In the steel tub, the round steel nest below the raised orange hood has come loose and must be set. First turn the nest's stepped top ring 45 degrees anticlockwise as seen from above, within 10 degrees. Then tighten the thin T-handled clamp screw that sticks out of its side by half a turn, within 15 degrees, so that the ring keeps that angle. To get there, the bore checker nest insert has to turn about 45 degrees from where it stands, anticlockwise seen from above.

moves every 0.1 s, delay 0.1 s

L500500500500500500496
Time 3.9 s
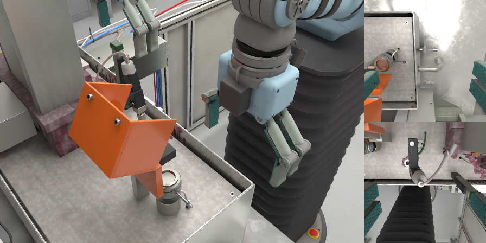C544 R472590400500600500433500575120e505551446 L521597338500600500567500425120e565550378

L498501498500498502500
L495502494501496505490
L492504490501492508500e501517491
L490506486502488510490e503524489
L490508486504486512500
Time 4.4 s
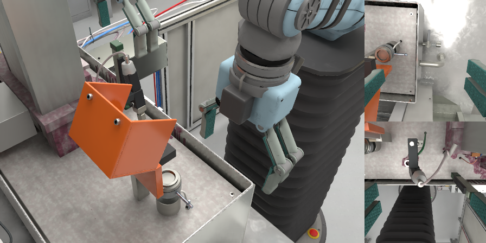C544 R472590400500600500433500575120e505551446 L517599334490599502574509434102e565557374

L491508486505486512491e507517488
L494508488506486511500e507522488
L495509492507486510489
L494511495508486509500
L493511496509485509487
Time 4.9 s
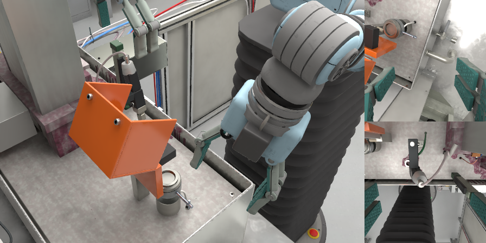C544 R472590400500600500433500575120e505551446 L514604329470595508585530458082e568567368

L492511499510486508500
L491512500510486507491
L490512502511486507500
L489511503511486507496
L488509503511486506500
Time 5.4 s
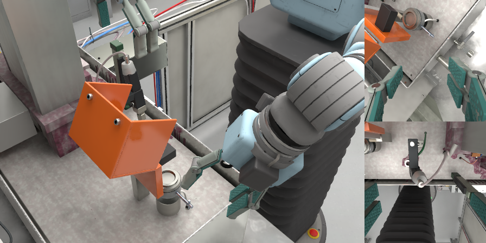C544 R472590400500600500433500575120e505551446 L509610330455588516588547490061e571577366

L489509503511486506500
L490508503510486506500
L490507502510485505500
L492507503511485505500
L494507505511485505500
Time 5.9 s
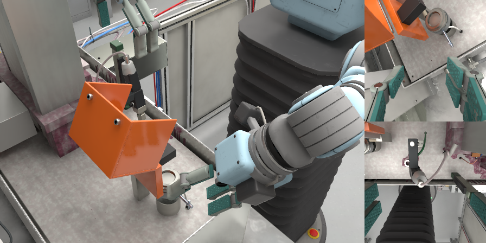C544 R472590400500600500433500575120e505551446 L503615331442579518581554524061e572587366

L495507506511485505500
L497506507511486505500
L500506509511486505500
L503506512511486504500
L504507514512486504500
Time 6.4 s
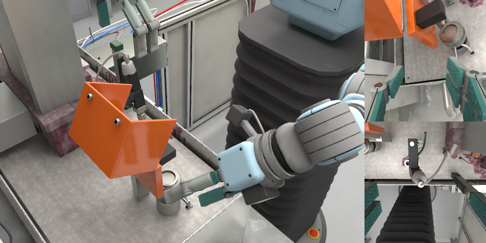C544 R472590400500600500433500575120e505551446 L502618335431571515565552555061e577603368

L505507517512486504500
L506507519512487504500
L507507520513487504500
L506507519513487504500
L505507519513488505500
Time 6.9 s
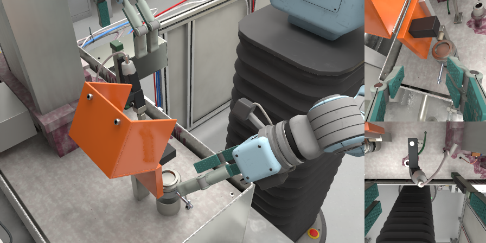C544 R472590400500600500433500575120e505551446 L506621345422562510543540581061e585620374

L504506517513489505500
L503505515514488505500
L501504513514488506500
L500503511513489506500
L500502510513489506500
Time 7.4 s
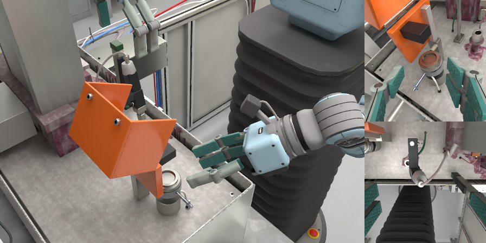C544 R472590400500600500433500575120e505551446 L507624353415552505519521596061e592631381

L499502508513489507500
L499501505513489507500
L499501504513489507500
L499501502513489508500
L499500501513489508500
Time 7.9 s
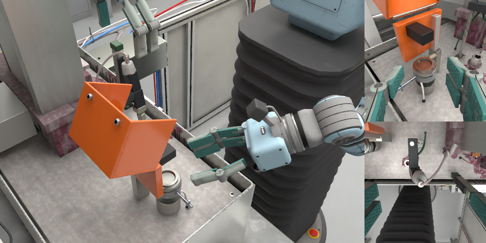C544 R472590400500600500433500575120e505551446 L506625355408540497496498600061e597637388

L499499501513489508500
L500500500513489508500
L500500500510492507500
hold
hold
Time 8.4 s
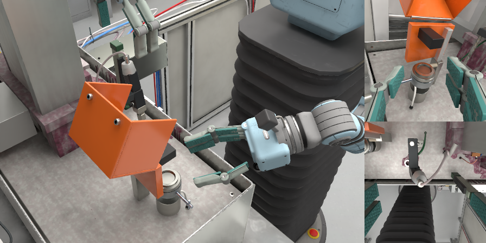C544 R472590400500600500433500575120e505551446 L506624356405530490482477596061e599640393

L498501500500500500495
L489509499500499500500
L479516499
L477515499
L481511499
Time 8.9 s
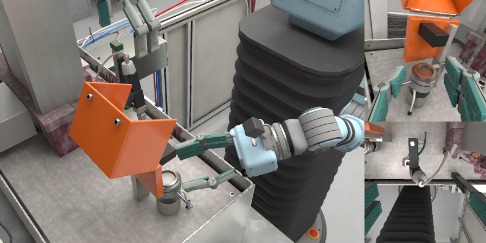C544 R472590400500600500433500575120e505551446 L499630355405530489482477596056e593640397

L487506499
L492504499
L496503500
L498501500
hold
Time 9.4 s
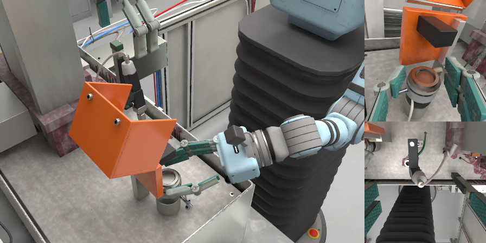C544 R472590400500600500433500575120e505551446 L494632355405530489482477596056e590639398

hold
L500500500500499500488
hold
hold
hold
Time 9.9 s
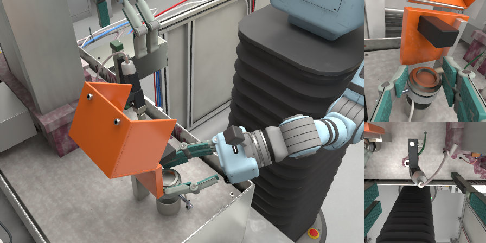C544 R472590399500600500433500575120e505551446 L494632354405530488481478596049e590639398

hold
L500499501500496500494
L500499502500492500500
L500500502499489500500
L500500502499488500500
L500500502499490500500
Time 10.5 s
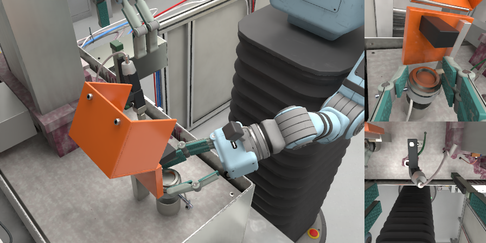C544 R472590400500600500433500575120e505551446 L494632355408530474467477592048e587641407

L500500502499492500500
L500500502500495500500
L500500501500499500510
L500500501500500500508
hold
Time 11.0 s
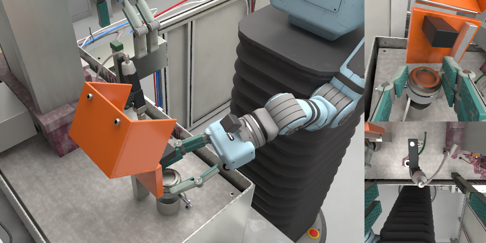C544 R472590400500600500433500575120e505551446 L494632355411530465457477588058e585641412

hold
L500499500500502500500
L500500500500508500500
L500500499500514500500
L500500498500516500500
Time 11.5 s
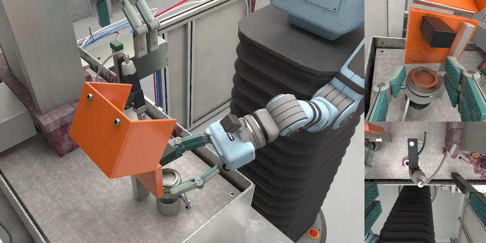C544 R472590400500600500433500575120e505551446 L494632355409530471464478591057e587641406

L501500497500516500500
L501500498500511500500
L501499500
hold
hold
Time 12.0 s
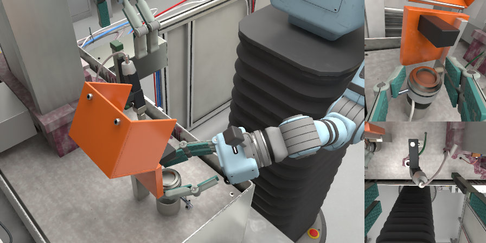C544 R472590399500600500433500575120e505551446 L494632354405530489481478596057e589639398

L500500500500500500488
hold
hold
L500499501
L500499501500499500500
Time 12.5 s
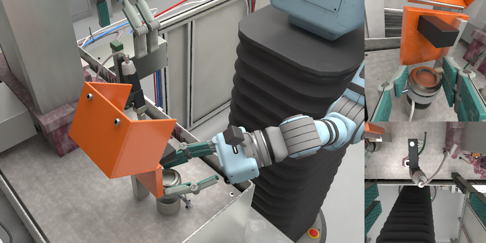C544 R472590399500600500433500575120e505551446 L494632354405531488481478596049e589639398

L500499502500495500493
L500499502500492500504
L500499502500490501500
L500499503500488501500
L500499502500489501500
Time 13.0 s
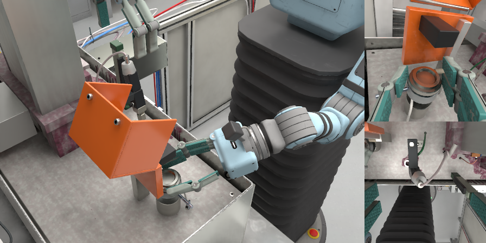C544 R472590400500600500433500575120e505551446 L494632355408531475468478592049e587641407

L500499502500491501500
L500499502
L500499502500499500510
L500499501500500500507
hold
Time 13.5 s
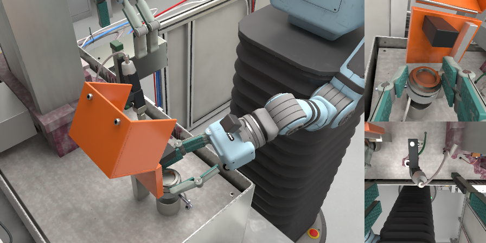C544 R472590399500600500433500575120e505551446 L494632355412531464457478587052e584641412

hold
L500500501500502500500
L500501500500508500500
L500501498500514500500
L500500497500516500500
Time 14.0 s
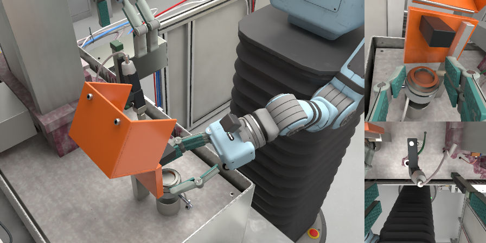C544 R472590400500600500433500575120e505551446 L494632356409531471464478591056e587641406

L501499497500516500500
L501499499500511501500
hold
hold
hold
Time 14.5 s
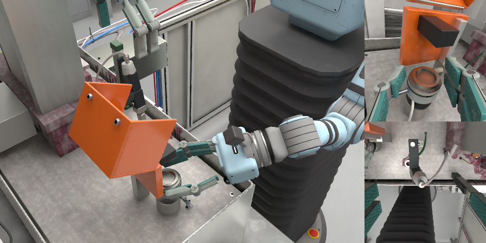C544 R472590399500600500433500575120e505551446 L494632354405530488481478596056e590639398

L500500500500500500488
hold
hold
L500499501
L500499501500499500500
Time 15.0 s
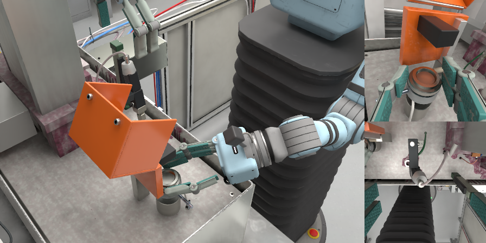C544 R472590399500600500433500575120e505551446 L494632354405530488481478596048e590639398

L500499501500495500494
L500499502500492500500
L500499502500490500500
L500499502500489500500
L500499502499489501500
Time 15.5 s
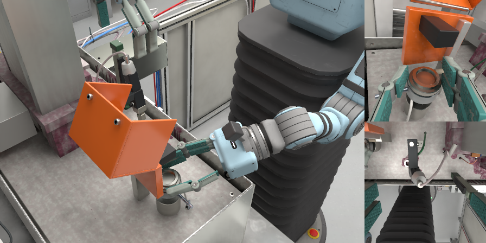C544 R472590400500600500433500575120e505551446 L494632355408531475468478592048e587641406

L500499502499491501500
L500499502500495500500
hold
hold
hold
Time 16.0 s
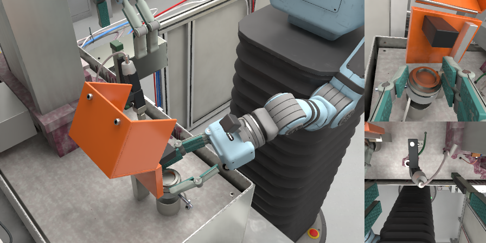C544 R472590399500600500433500575120e505551446 L494632355412531465457478588048e584641412

hold
hold
L500499501500500500510
L500499501499500500508
hold
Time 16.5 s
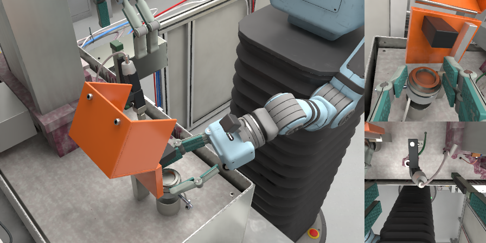C544 R472590400500600500433500575120e505551446 L494632355412531465457478588056e584641412

hold
L505498501501503500500
L512492502501510500500
L519489503498515501488
L523490503495516501500
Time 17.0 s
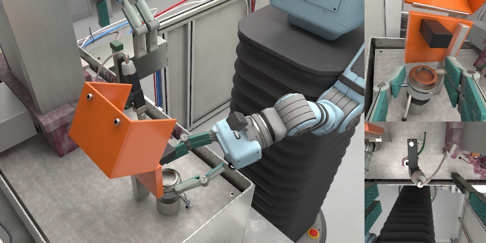C544 R472590400500600500433500575120e505551446 L498629356408530475468479592048e590642406

L526493501493516501482
L526497497493516502500
L524503492494517502489
L521509485495517502500
L515513480496517502500
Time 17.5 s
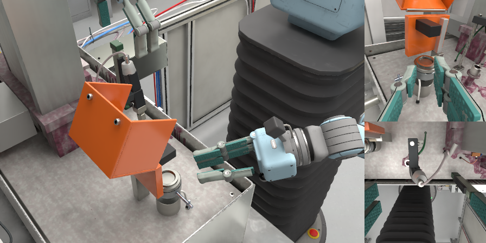C544 R472590400500600500433500575120e505551446 L512629353403526501498490599026e609639388

R500500500 L506513480497517502500
L498513480497517502500
L493513481497516502500
L490513483497515504500
L489512486498513506500
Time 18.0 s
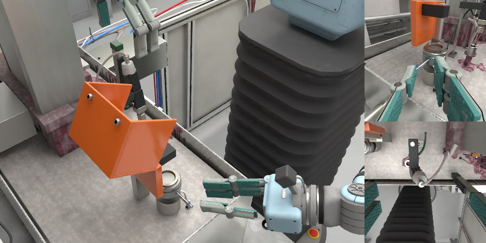C544 R472590399500600500433500575120e505551446 L511637343407520530530496595026e600627374

L488508493499510506500
L486504501499506504500
L485503506499503502500
L487503507
L490502505
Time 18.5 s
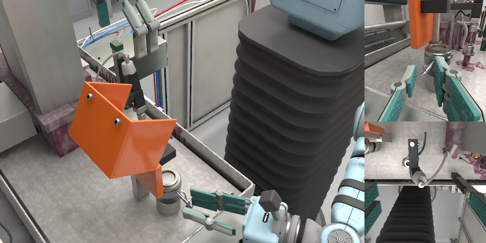C544 R472590400500600500433500575120e505551446 L504639343409512541541500591026e586614369

hold
hold
hold
hold
L500500500500500500481
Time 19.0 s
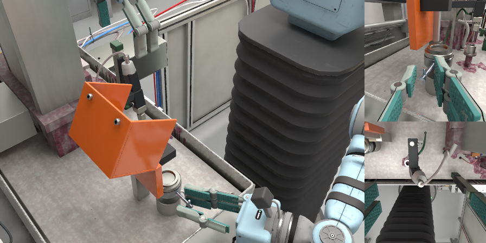C544 R472590400500600500433500575120e505550446 L502639343409513540540500591026e586614369

Re500503500
hold
hold
L502500502499501500500
L502500502489502504500
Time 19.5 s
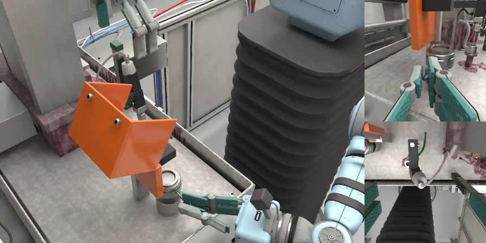C544 R472590399500600500433500575120e505551446 L502639343409513540541500591007e585613368

L501500502478503510497
L501500502466505515504
L501501502457506518500
L501502501453506519500
L501502500452506519500
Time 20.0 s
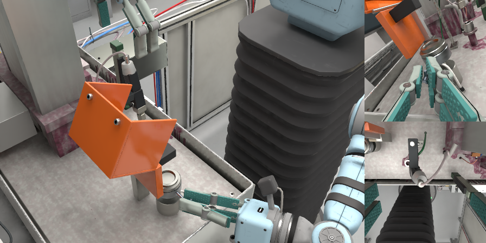C544 R472590400500600500433500575120e505551446 L502639344409511541538565566007e585614369

L501502498453505519500
L500502497453505519490
L500501496452505519500
L499501496453506520497
L499500496453506520500
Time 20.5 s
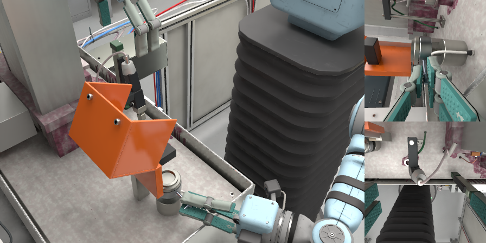C544 R472589400500600500433500575120e505551446 L503639344409511541507599488008e585614369

L499499496451506520497
L499499496451505519495
L499498497451505519495
L499498497451505519500
L499498498452505519500
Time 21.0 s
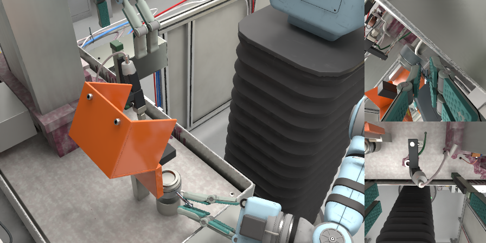C544 R472590399500600500433500575120e505552446 L503640344410511541469550419013e585614369

L499498499458504516500
L498500498467502514500
L498501499477502510500
L497500499484501506496
L497500499491500502500
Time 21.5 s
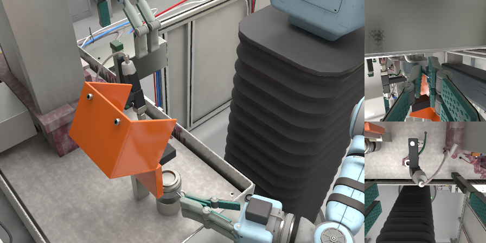C544 R472590399500600500433500575120e505551446 L503639344410512541458494410009e585614368

hold
hold
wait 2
L499500501500500500500
hold
hold
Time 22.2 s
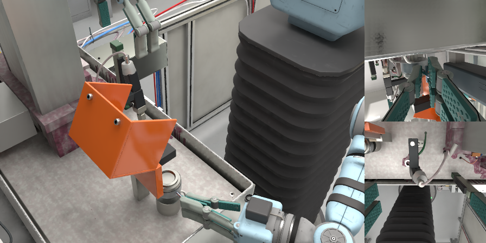C544 R472590399500600500433500575120e505552446 L503639344410512542457493410009e585612368

hold
L500499502500500500500
hold
hold
hold
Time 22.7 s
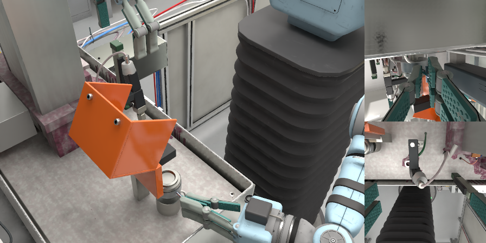C544 R472590399500600500433500575120e505552446 L503639344411512543456494410009e585612368

L500499501499499501517
L499499500498498501500
L498499499497498501500
L498501500498498501500
L499501499
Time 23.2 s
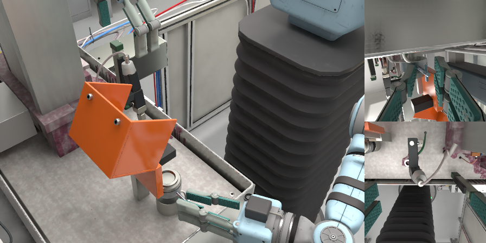C544 R472589400500600500433500575120e505552446 L503639344409513541458491410026e585614369

L501501498500500500500
L504500498
L513498495
L523495491
L532486486
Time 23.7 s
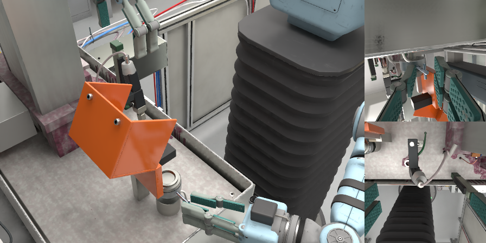C544 R472590400500600500433500575120e505552446 L508638341409513540458491410026e590616368

L536478484
L534475486
L527478490
L515486495
hold
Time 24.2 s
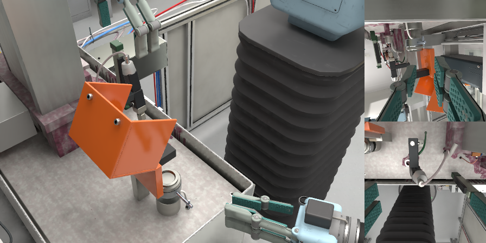C544 R473590400500600500433500575120e505552446 L523628334409513540459491409026e602618365

L500499501
hold
hold
hold
hold
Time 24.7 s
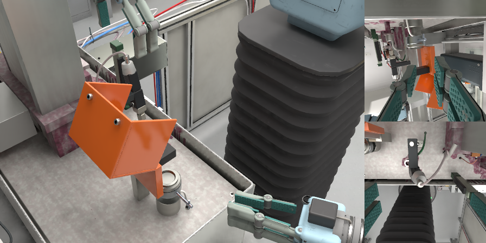C544 R472590400500600500433500575120e505552446 L523628334409513541458491410026e602618365

hold
hold
hold
hold
hold
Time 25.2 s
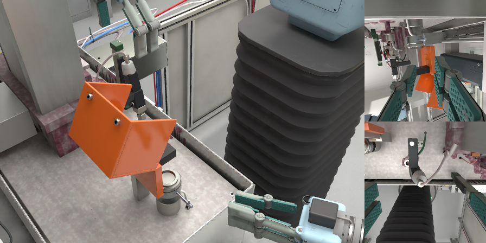C544 R472590400500600500433500575120e505552446 L523628334409513541458491410026e602618365

hold
hold
hold
hold
hold
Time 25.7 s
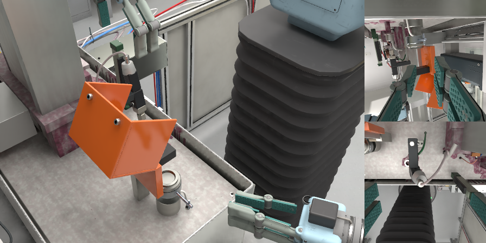C544 R472590400500600500433500575120e505552446 L523628334409513541458491410026e602618365

done
